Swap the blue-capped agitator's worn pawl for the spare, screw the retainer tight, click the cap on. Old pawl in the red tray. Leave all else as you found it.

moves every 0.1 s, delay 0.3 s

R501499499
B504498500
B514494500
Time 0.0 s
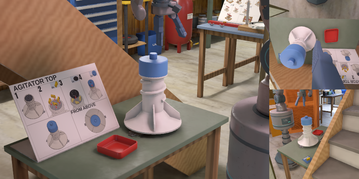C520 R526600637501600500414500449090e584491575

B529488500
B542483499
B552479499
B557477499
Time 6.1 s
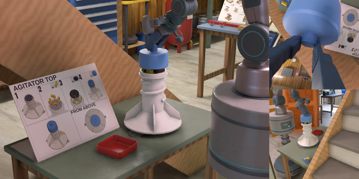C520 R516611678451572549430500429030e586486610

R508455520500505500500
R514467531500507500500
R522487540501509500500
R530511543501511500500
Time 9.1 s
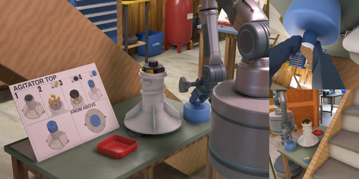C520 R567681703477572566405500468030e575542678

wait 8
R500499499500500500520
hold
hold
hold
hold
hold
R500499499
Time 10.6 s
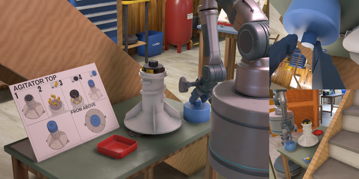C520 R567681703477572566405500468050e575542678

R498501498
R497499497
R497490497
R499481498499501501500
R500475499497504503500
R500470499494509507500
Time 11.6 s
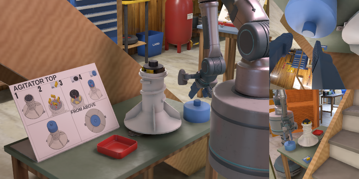C520 R566673702478573564404494474050e576531672

R491461494481531518500
R490464494482531517500
R488466493482531516500
R487468492483532514500
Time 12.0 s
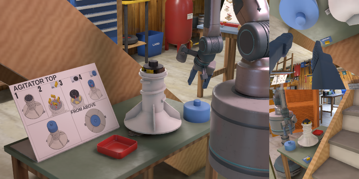C520 R564656701480582554406468514050e581509655

R485470491483533512500
R482472490483532511500
R480473489483532509500
R479474488484532507500
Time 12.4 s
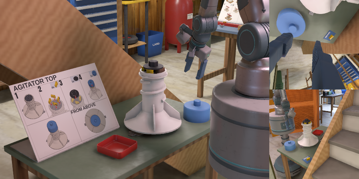C520 R560642698483590541432459561050e585497638

R477475488485533505500
R474477487486533504500
R472480486486533502500
R470483484487531501500
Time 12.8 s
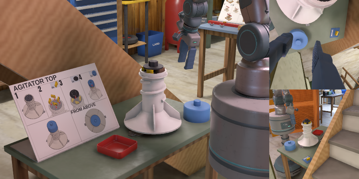C520 R552632694487596526472471592050e586492629

R467486484488529499500
R467489484490527498500
R469495485492522498500
R474500487494517498500
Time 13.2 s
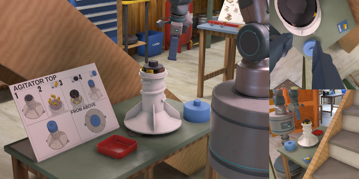C520 R541623689492599512518489598050e583492625

R482505490496512498500
R489506494497508499500
R496503497498504500500
hold
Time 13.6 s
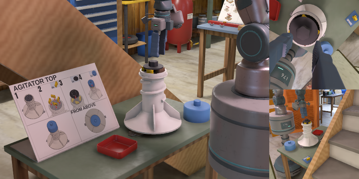C520 R528621683499600503548499588050e575494627

R501498499
hold
R500501500
R499506500
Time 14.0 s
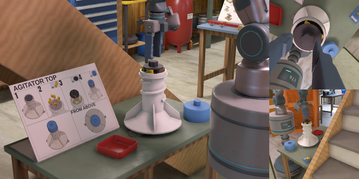C520 R525623682500600500554500584050e573496628

R499510500501500500500
R500514500
R501514499
R501512499
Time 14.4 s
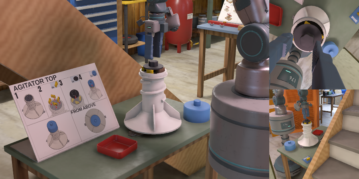C520 R524624682500600500554500584050e572496629

R501508499
hold
hold
hold
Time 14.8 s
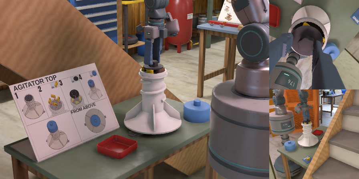C520 R524630682500600500554500584050e570498631

hold
R501499499500500500460
R500499499500500500460
R500499499500500500460
R500499499500498500460
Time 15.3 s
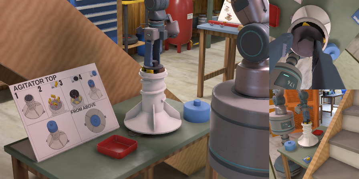C520 R524631682500600500554500584050e569499631

R499498500500486500490
R497498501500472500490
R494498501500456500490
R493498500500445500500
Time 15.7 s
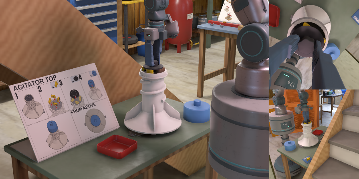C520 R524631682500600500554499584036e569499631

R492498498500440500500
R492498497500438500500
R493498494500438500500
R494498493500438500500
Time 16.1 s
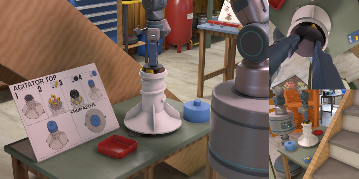C520 R522631682500600500501500600035e568499632

R495498491501438500500
R497498490501438500500
R499498490501438500500
R501498489500439500500
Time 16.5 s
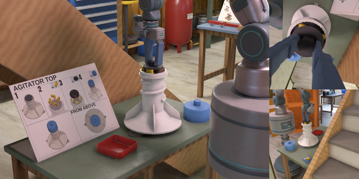C520 R518631681500600500424500565035e566500631

R503498490500439500500
R505498490500438500500
R507498492500438500500
R509498493501438500500
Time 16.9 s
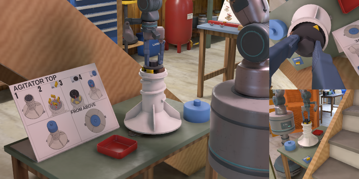C520 R517631677500600500401500483035e566499629

R510498495501439499500
R510498497501438499500
R511498499501438499500
R511498501501438499500
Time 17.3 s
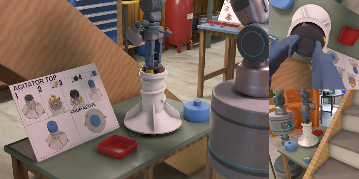C520 R519631674499600500450500413035e568498628

R510497503502438499500
R509497505502438499500
R507497507502438500500
R506497508502438500500
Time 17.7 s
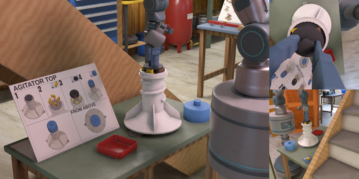C520 R523631674499600499534499406035e570497628

R504497509502438500500
R502496509502440501500
R500496507502448501500
R500496506502459501500
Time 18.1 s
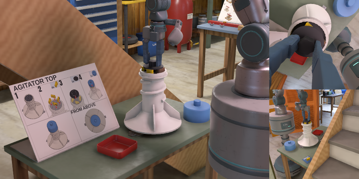C520 R526631676500600498594499466035e570497629

R500496503502477501500
R501496501501491501500
hold
hold
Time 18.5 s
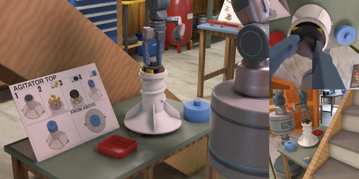C520 R526631679501600499592499538035e570498630

R502497500500501501511
R503498500500503501500
R505498498500514501500
R506499495500527501500
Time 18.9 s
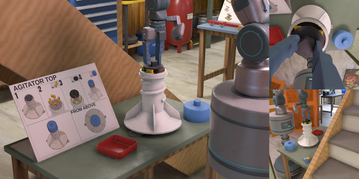C520 R525631680501600500589499545035e570498630

R504500492500543501500
R502499489500555501500
R499499487499561500500
R496499488499562500500
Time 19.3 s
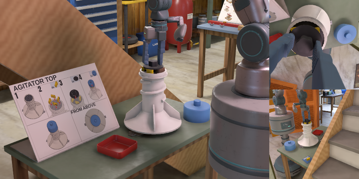C520 R527630679500600500598500521047e571497630

R494499490499562500500
R492499491500562501500
R491499493500562501500
R490499495499562501500
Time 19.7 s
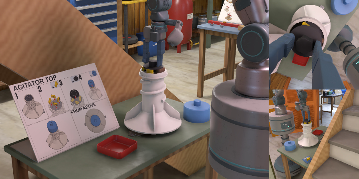C520 R526631674500600500580500440047e571496628

R489499498499562500500
R489499501499562500500
R490499503500562501500
R491498505500562501500
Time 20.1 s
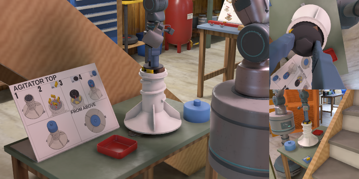C520 R522631672500600500506500400047e569496626

R493498507500561501500
R494499509500561501500
R497499511500562501500
R499498511500562500500
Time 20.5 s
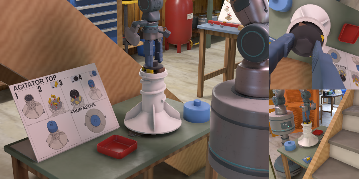C520 R517630674500600500427500432047e567498628

R502498511500562500500
R505499511500562500500
R507499510500562501500
R509499509500562501500
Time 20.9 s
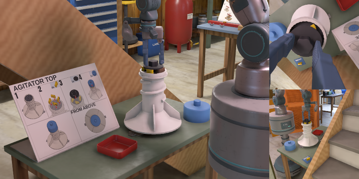C520 R516630678500600500401500512047e565500630

R511498506500561500500
R512498505500561500500
R512499502500562500500
R512499499500560500500
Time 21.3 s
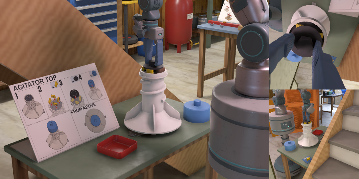C520 R518631682500600500446500584047e566500632

R511499496500552500500
R508499494500541500500
R504499496500524500500
hold
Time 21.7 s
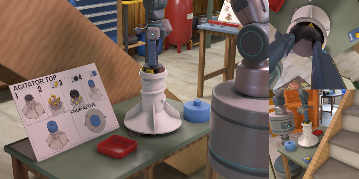C520 R523631683500600500527500596047e568499632

hold
hold
R501499498500500500460
R500499498500498500460
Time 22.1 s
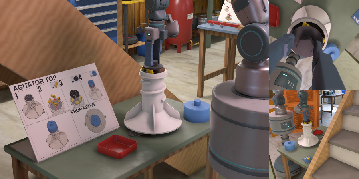C520 R524631682500600500554500584047e569498631

R498498499500486500460
R496498501500472500461
R494498501500457500500
R492498500500445500500
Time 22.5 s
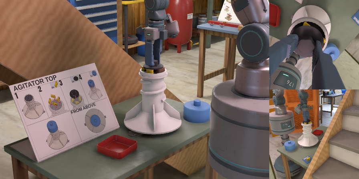C520 R524631682500600500551500586036e569498631

R491498499500439500500
R491498497500438500500
R492498494501439500500
R494498493501439500500
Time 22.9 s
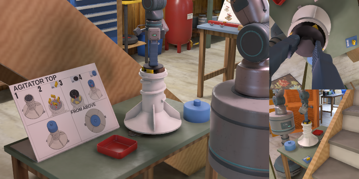C520 R521631682500600500489500599035e568499632

R495498491501439500500
R497498490501438500500
R499498489501438500500
R501498489501438500500
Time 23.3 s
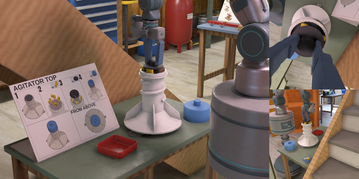C520 R518631680500600500417500556035e566500631

R503498489500439500500
R505498490500439500500
R507498491500438500500
R509498492500438500500
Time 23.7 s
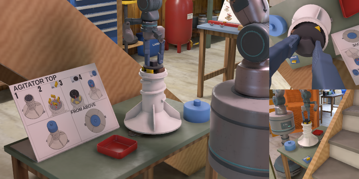C520 R517631677500600500404500472035e566499629

R510498494501439500500
R511498496501439500500
R511497499501438499500
R511497501501438499500
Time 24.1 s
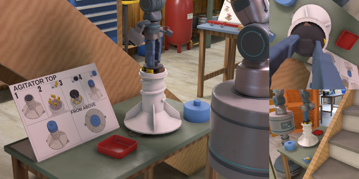C520 R520631674500600500460500409035e567498628

R510497503501438499500
R509497505502439499500
R508497506502439500500
R506496508502438500500
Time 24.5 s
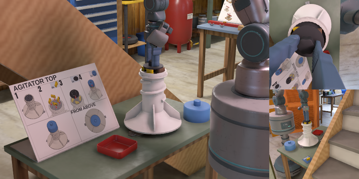C520 R523630674499600499544499410035e570497627

R504496509502438500500
R502496509502440500500
R501496508502448501500
R500496506502459501500
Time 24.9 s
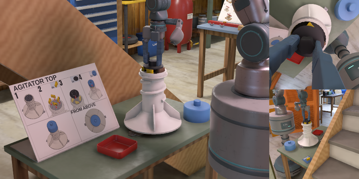C520 R526630677500600498597499476035e571497629

R500496503502476501500
hold
hold
hold
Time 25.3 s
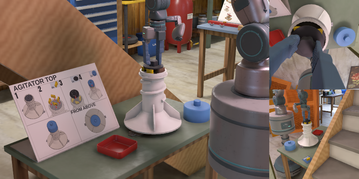C520 R526630680501600499591500542035e570498630

R502497500500500501512
R503498500500502501500
R505498499500514501500
R506499496500528501500
R504500492500544501500
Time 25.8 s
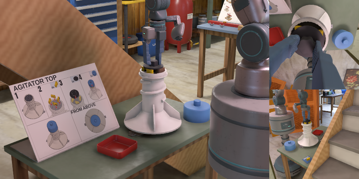C520 R526630680501600500589500545036e570498630

R501499488500555500500
R499499487500560500500
R497499488500561500500
R494499490499562501500
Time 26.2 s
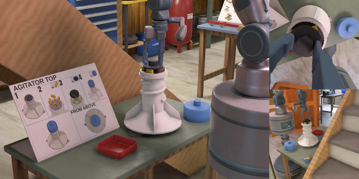C520 R527630678500600500600500500047e571497629

R492499491499562501500
R491499493499562501500
R490499495499562500500
R489499498500562500500
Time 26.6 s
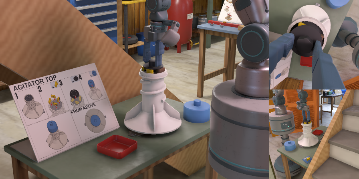C520 R525630674500600500565500424047e571496627

R489499501500562500500
R490499503500562501500
R491498505500561501500
R493498508500561501500
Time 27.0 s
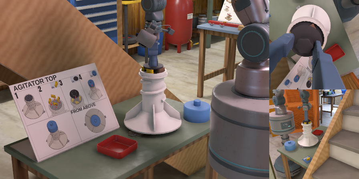C520 R521630672501600500484500401047e568497626

R495499509500562501500
R497499511500562501500
R499499511500562501500
R502498511500562500500
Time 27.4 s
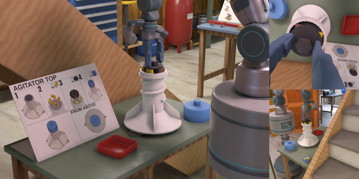C520 R517630675500600500414500449047e566498628

R505499511500562500500
R507499510500561500500
R509499509500561501500
R511498506500562501500
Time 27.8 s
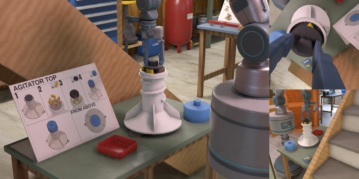C520 R516630679500600500406500533047e565500630

R512498504500562500500
R512498501500562500500
R512499499500560500500
R510499497500552500500
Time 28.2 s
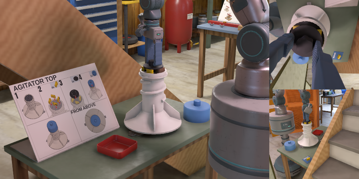C520 R520630683499600500465500594047e567500632

R508499495500540500500
R504499496500523500500
R502499497500509499500
hold
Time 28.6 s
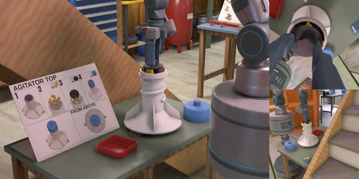C520 R524630683499600500541500591047e569499632

hold
R501499499500500500460
R500499498500498501460
R498498499500486501460
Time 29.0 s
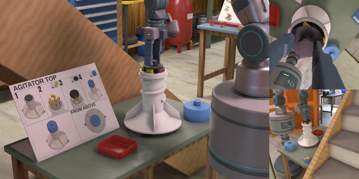C520 R524630682500600500554500584047e569498631

R497498501500472500464
R494498501500456500500
R492498500500445500500
R491498499500440500500
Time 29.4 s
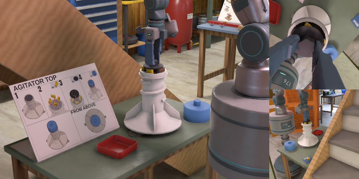C520 R523630682500600500543500590035e569498631

R492498497500439500500
R492498495501438500500
R493498493501438500500
R495498491501438500500
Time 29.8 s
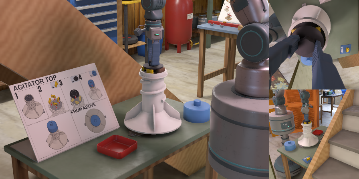C520 R520630682500600500468500595035e568499632

R497498490501438500500
R499498490501438500500
R501498489501439500500
R503498490501439500500
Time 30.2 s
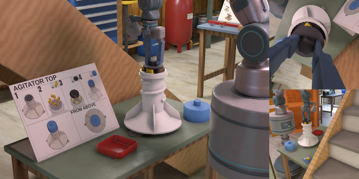C520 R517630679500600499407500536035e566500631

R505498490501438500500
R507498491501438500500
R508498493501438500500
R510498495501439500500
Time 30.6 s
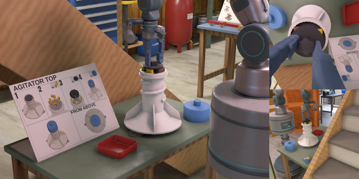C520 R518630676500600500412500452035e566499629

R510497496501439500500
R511497499501438500500
R511497501501438500500
R510497503501438500500
